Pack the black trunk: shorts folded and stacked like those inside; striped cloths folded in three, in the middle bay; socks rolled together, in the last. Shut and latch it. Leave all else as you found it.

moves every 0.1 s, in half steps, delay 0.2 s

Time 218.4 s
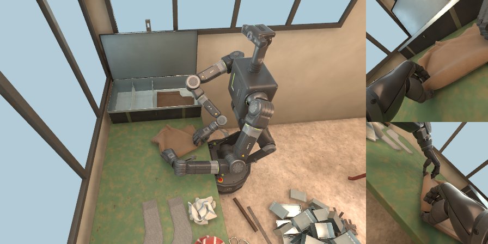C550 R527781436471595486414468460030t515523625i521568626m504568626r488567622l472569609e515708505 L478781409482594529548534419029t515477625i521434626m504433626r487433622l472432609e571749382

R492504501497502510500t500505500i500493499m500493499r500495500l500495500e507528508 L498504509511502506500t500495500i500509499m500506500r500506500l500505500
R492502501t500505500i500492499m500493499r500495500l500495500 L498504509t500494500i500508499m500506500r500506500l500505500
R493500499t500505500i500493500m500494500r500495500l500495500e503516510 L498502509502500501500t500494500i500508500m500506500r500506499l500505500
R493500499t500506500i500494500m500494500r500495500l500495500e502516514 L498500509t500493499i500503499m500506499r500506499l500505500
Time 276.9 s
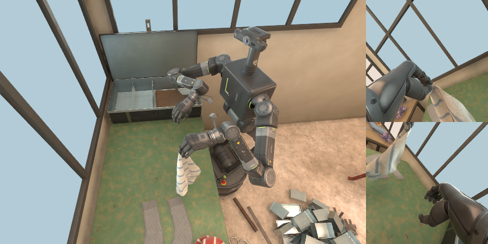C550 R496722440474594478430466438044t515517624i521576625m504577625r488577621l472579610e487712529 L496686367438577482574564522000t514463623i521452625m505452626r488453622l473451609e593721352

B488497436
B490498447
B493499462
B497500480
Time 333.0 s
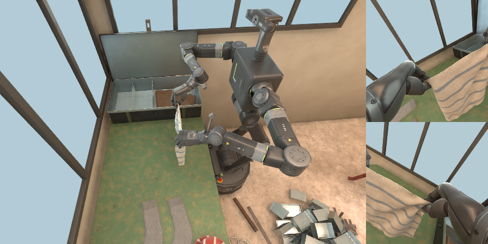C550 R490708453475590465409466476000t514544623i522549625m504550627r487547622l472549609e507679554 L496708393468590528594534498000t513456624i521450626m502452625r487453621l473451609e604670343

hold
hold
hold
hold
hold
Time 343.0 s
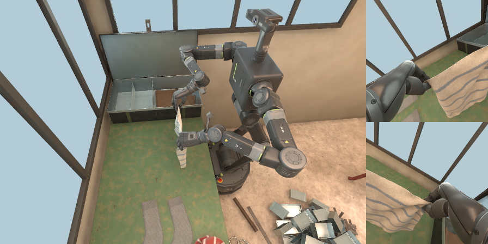C550 R491715454477594475405473484000t514544623i522550626m504550627r487547622l472549609e506680547 L498715393472594519596527507000t514456624i521450626m502452625r487453621l473451609e601675344

R472546500509502492500e502514488 L470546499492498491500
R460546499508502493500e502514491 L460546502493498489500e453548514
R457546496508502493500e502512488 L457546499495498491500
R455544495508500493500 L456544498493500492500
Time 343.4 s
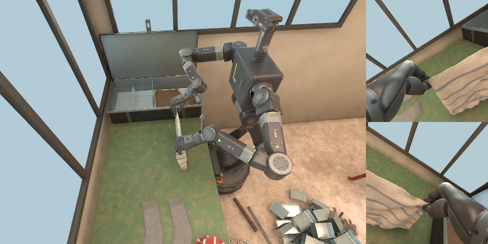C550 R487725453482597484403480488000t514544623i522550626m504550627r487547622l472549609e506683543 L494726392479597511597520511000t514456624i521450626m502452625r487453621l473451609e594686345

R460546496508500493500 L458548498495500493500
R461544497504500495500 L461544497497498495500
R463544499 L464544497498498496500
R463542499500500497500 L466542498497500498500
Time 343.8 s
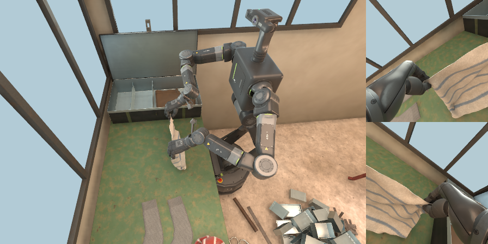C550 R478736452487599490402486488000t514544623i522550626m504550627r487547622l472549609e506686540 L485736392485599508598514511000t513456624i521450626m502452625r487453621l473451609e584694349

R466542498 L463542499497500498500
R464542497502502497500e504512482 L463542499
R461542497502502497500e503510480 L461542497500500497500
R458540498e503512480 L460540496500500497500
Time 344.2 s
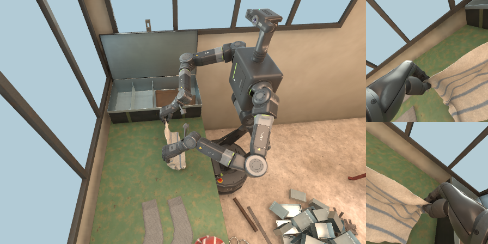C550 R470745451490599491401489488000t514544623i522550626m504550627r487547622l472549609e507691538 L477745391488599506599511512000t513456624i521450626m502451625r487453621l473451609e577701353

R461540497500500497500e505516481 L458538498
R458536498e506514477 L458536498498500499500
R457534496 L457534496
R454532497 L454532497
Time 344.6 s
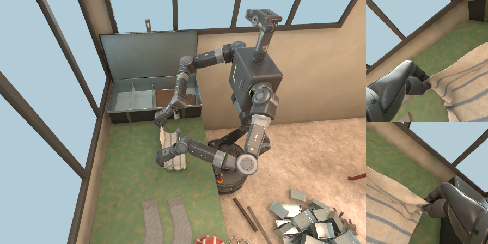C550 R462754451493599492401492488000t514544623i522550626m504550627r487547622l472549609e508693534 L469755390490599506599509511000t513456624i521450626m502451625r487453621l473451609e570706358

R456532498 L454530497
R461524497 L461524497
R473516499 L473514499
R487506500 L487506500
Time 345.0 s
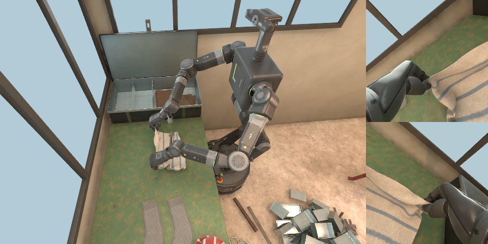C550 R452762449493599492401492488000t514544623i522550626m504550627r487547622l472549609e509696528 L459762388491599506599508511000t513456624i521450626m502451625r487453621l473451609e563709365

hold
R500496503
hold
hold
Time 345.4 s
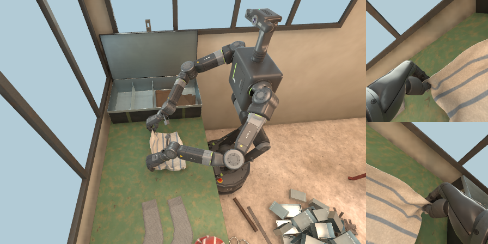C550 R449764449493599492401492488000t514544623i522550626m504550627r487547622l472549609e510697525 L455765388491599506599508511000t513456624i521450626m502451625r487453621l473451609e560710367

hold
hold
hold
hold
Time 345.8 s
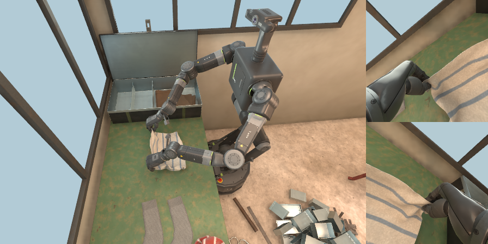C550 R448764449493599492401492488000t514544623i522550626m504550627r487547622l472549609e510697525 L455764388491599506599509512000t513456624i521450626m502451625r487453621l473451609e560710367

hold
hold
hold
hold
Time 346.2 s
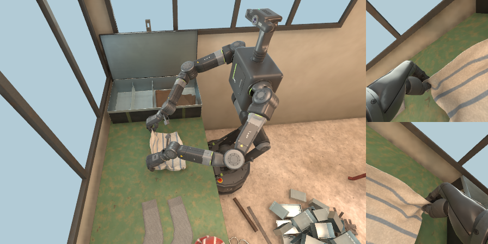C550 R448764449493599492401492488000t514544623i522550626m504550627r487547622l472549609e510697525 L455764388491599506599509512000t513456624i521450626m502451625r487453621l473451609e560710367

hold
hold
hold
hold
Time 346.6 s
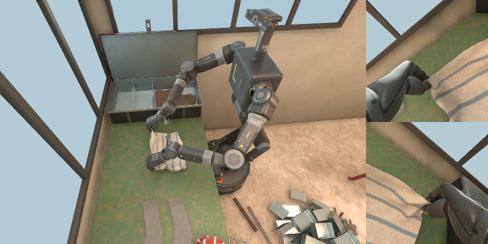C550 R448764449493599492401492488000t514544623i522550626m504550627r487547622l472549609e510697525 L455764388491599506599509512000t513456624i521450626m502451625r487453621l473451609e560710367

hold
hold
hold
hold
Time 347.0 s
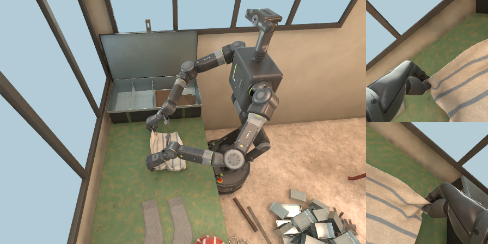C550 R448764449493599492401492488000t514544623i522550626m504550627r487547622l472549609e510697525 L455764388491599506599509512000t513456624i521450626m502451625r487453621l473451609e560710367

hold
hold
hold
hold
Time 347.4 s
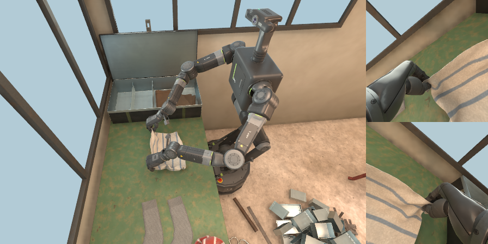C550 R448764449493599492401492488000t514544623i522550626m504550627r487547622l472549609e510697525 L455764388491599506599509512000t513456624i521450626m502451625r487453621l473451609e560710367

hold
hold
hold
hold
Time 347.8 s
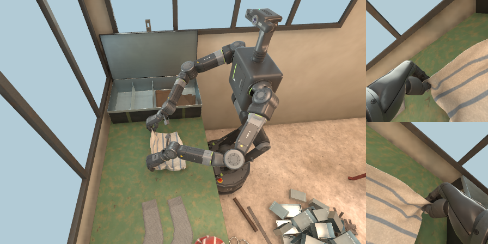C550 R448764449493599492401492488000t514544623i522550626m504550627r487547622l472549609e510697525 L455764388491599506599509512000t513456624i521450626m502451625r487453621l473451609e560710367

hold
hold
hold
hold
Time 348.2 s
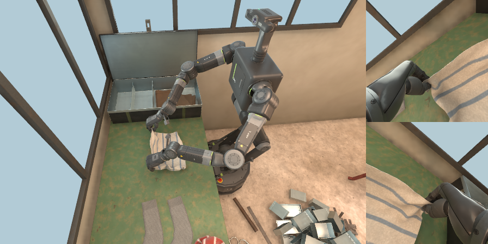C550 R448764449493599492401492488000t514544623i522550626m504550627r487547622l472549609e510697525 L455764388491599506599509512000t513456624i521450626m502451625r487453621l473451609e560710367

hold
hold
hold
hold
B504500500
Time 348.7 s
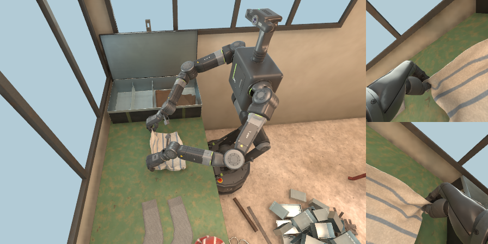C550 R448764449493599492401492488000t514544623i522550626m504550627r487547622l472549609e510697525 L455764388491599506599509512000t513456624i521450626m502451625r487453621l473451609e560710367

B515500500
B529500500
R494504501500500500500 B540500500
B544499500
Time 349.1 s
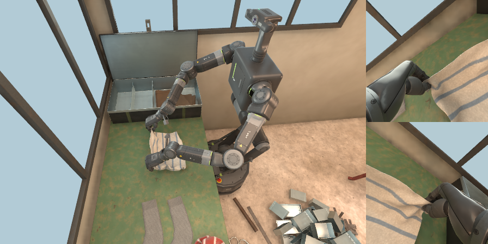C550 R446763449492599492401491488000t514544623i522550626m504550627r487547622l472549609e508697525 L453764388490599506599509512000t513456624i521450626m502451625r487453621l473451609e557710367

B541499501
R503496502 B531500501
B516500500
hold
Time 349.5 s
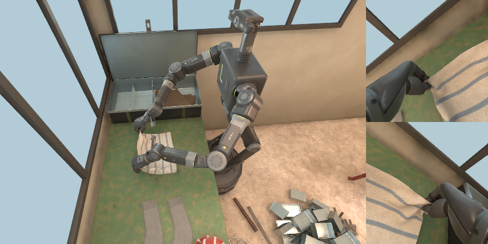C550 R426765446493599492401492488000t514544623i522550626m504550627r487547622l472549609e491697523 L433765385491599506599508512000t513456624i521450626m502451625r487453621l473451609e541710365

hold
hold
hold
hold
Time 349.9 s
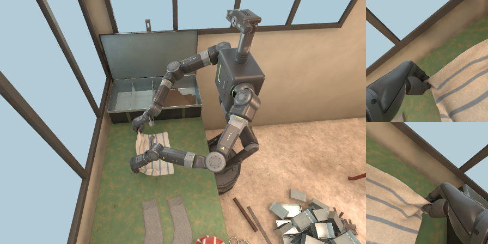C550 R427763446492599492401491488000t514544623i522550626m504550627r487547622l472549609e487697524 L434764385490599506599509512000t513456624i521450626m502451625r487453621l473451609e538710364

hold
hold
hold
hold
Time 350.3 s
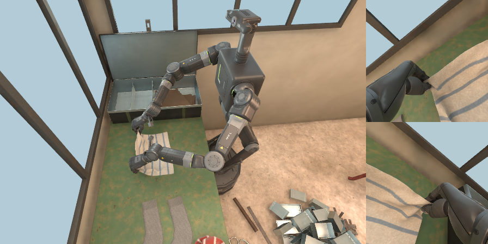C550 R425765446493599492401492488000t514544623i522550626m504550627r487547622l472549609e487697522 L432765385491599506599508512000t513456624i521450626m502451625r487453621l473451609e537710365

hold
hold
hold
hold
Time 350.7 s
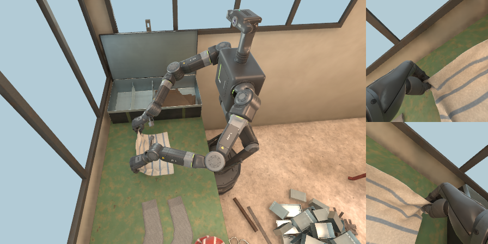C550 R426764446492599492401491488000t514544623i522550626m504550627r487547622l472549609e487697523 L433764385491599506599509512000t513456624i521450626m502451625r487453621l473451609e537710365

hold
R499504502 L499502502
R492512501 L493512499498500499500
R484522500501500498500 L486522499498500496500
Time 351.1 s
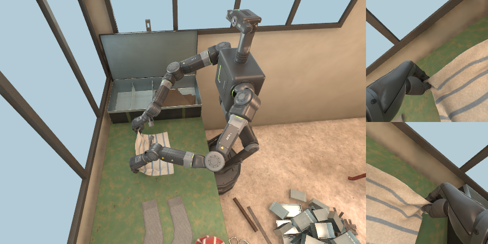C550 R426764446492599492401491488000t514544623i522550626m504550627r487547622l472549609e487697523 L433764385491599506599509512000t513456624i521450626m502451625r487453621l473451609e537710365

R479530501 L481528498498500496500
R476534501503500500500 L478530498498500496500
R476532501 L478532498497500498500
R476530501502500501500 L480532497497500498500
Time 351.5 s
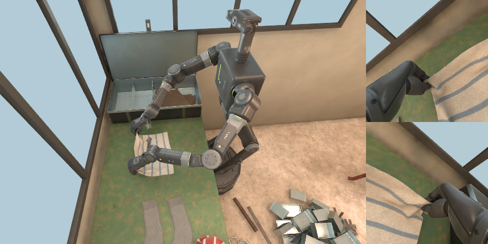C550 R422770446493600493401493488000t514544623i522550626m504550627r487547622l472549609e489699519 L429770384493600505599506511000t513456624i521450626m502451625r487453621l473451609e534711368

R479530501503500502500 L480530497497500498500
R482524501 L481524498
R487514500 L487516500498500499500
R495506503500502503500 L494508501
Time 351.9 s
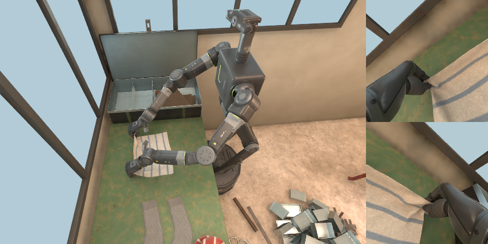C550 R417777446493600495401492488000t514544623i522550626m504550627r487547622l472549609e493702509 L425777383496600504599504511000t513456624i521450626m502451625r487453621l473451609e528712374

R500500503 L499500502
hold
hold
hold
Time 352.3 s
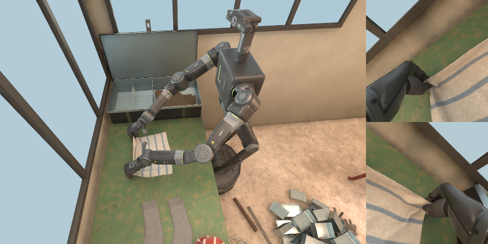C550 R415778445492600496401491489000t514544623i522550626m504550627r487547622l472549609e495703504 L423779383496600503599503511000t513456624i521450626m502451625r487453621l473451609e525712377

hold
hold
L502496501
hold
L502496501
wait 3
Rt505529484i497483492m501490493r500503501l499503501 Lt506468482i497519490m502507495r500497501l499497501
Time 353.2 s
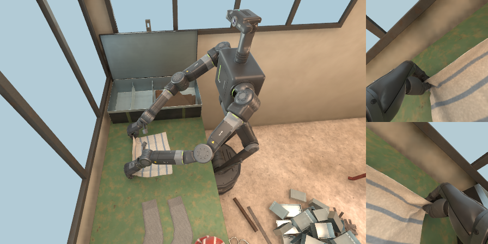C550 R415778445492600496401491489000t514544623i522550626m504550627r487547622l472549609e495703504 L423779383496600503599504511000t513456624i521450626m502451625r487453621l473451609e525712377

Rt503506496i499502499m500507498r499515502l497513503 Lt503492495i500496500m501492499r499487502l496485503
Rt501478502i500525502m501526500r499530502l498526502 Lt501524501i500477500m500474501r499472502l498471501
Rt502465502i500530500m501532500r500529500l502531499 Lt501533502i500469500m502470501r500468500l501471499
Rt501466502i499525499m501523499r502516498 Lt501535501i498474499m502480500r501479499
Rt500483499r501509498l502509498 Lt500517499i499488499m502489499r501490498l502491498
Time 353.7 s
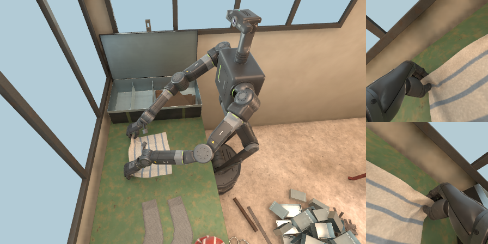C550 R415778446492600496401491489017t515535624i522565627m503567627r486569624l470569612e495703504 L423779383496600503599504511016t515466624i522436626m502434626r486432624l470429612e525712377

Rt500495499l500503499 Lt500505499l501496499
hold
Rl500501500
hold
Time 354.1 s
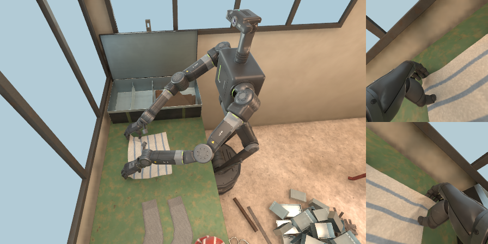C550 R415778446492600496401491489058t515510624i521583626m504583625r487583622l472585609e495703504 L423779383496600503599504511058t515490624i521417625m504417625r487417621l473415609e525712377

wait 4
R500492503499500502500 L500492500499500502500
R498486503498500506500 L496484499498500506500
R498474503498498509500 L494472501498498509500
R503462502499494507500 L500460500498496509500
R508452503499492507500 L507452501498496509500
R513450503499490507500 L510448503500496510500
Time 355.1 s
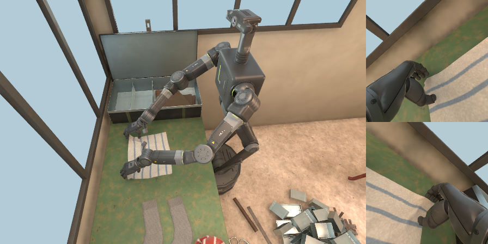C550 R414776445488599495401488488058t515510624i521583626m504583625r487583622l472585609e494702506 L422776382493600502599507512058t515490624i521417625m504417625r487417621l473415609e526712376

R516452502499490504500 L515452504499494507500
R514456501499486502500 L516454502499492504500
R516460500500484500500 L519458502500490503500
R517466501501482498500 L524460501500490500500
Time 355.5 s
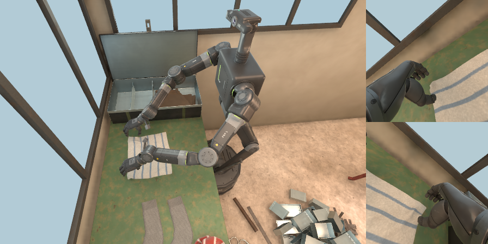C550 R416767446484599494403483482058t515510624i521583626m504583625r487583622l472585609e489699517 L423767382486599501598513515058t515490624i521417625m504417625r487417621l473415609e531711371

R518466499500482497500 L530464504500490500500e519490477
R521466499500482497500 L537464501500490500500
R524470499500482497500 L543468504500488500500
R524472499500482497500 L549470503500488500500
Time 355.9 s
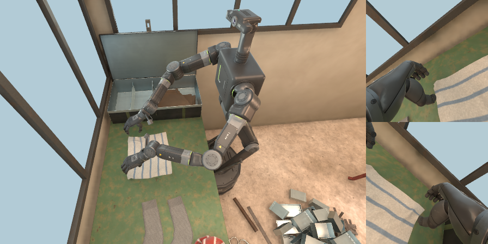C550 R419760445486599492406484470058t515510624i521583626m504583625r487583622l472585609e487696524 L428759382485599500596514522058t515490624i521417625m504417625r487417621l473415609e535710366

R523476500501484498500 L546474503501490498500
R520482501501486498500 L539480503500492497500
R513488500 L526486503
R507494501498496499500 L513494503500498500500
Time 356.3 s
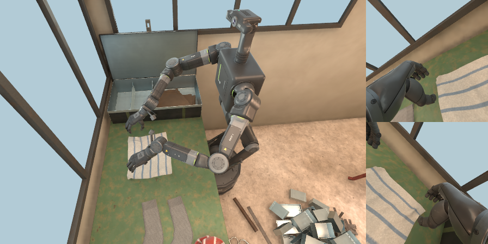C550 R423754444488599491410485459058t515510624i521583626m504583625r487583622l472585609e485693529 L437753382485599499594515530058t515490624i521417625m504417625r487417621l473415609e541709361

hold
hold
hold
B500500501
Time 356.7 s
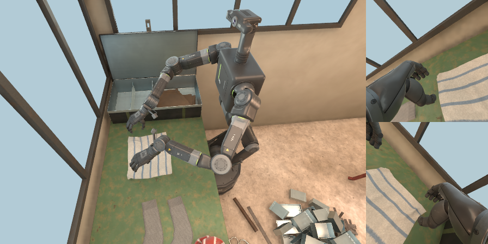C550 R425753444489599490412486455058t515510624i521583626m504583625r487583622l472585609e485692530 L440752382485599499594514532058t515490624i521417625m504417625r487417621l473415609e543709360

B502501509
R500498503 B505502524
B509503542
B511504556
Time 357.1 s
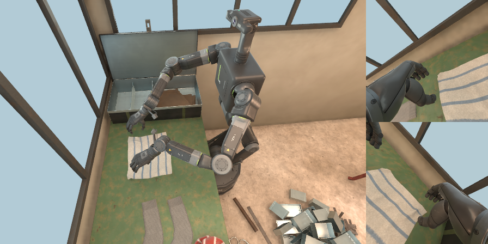C550 R425753442489599490412486454058t515510624i521583626m504583625r487583622l472585609e484692530 L441752380485599498593514533058t515490624i521417625m504417625r487417621l473415609e544709360

B513505566
B514505571
B514505571
B513505565
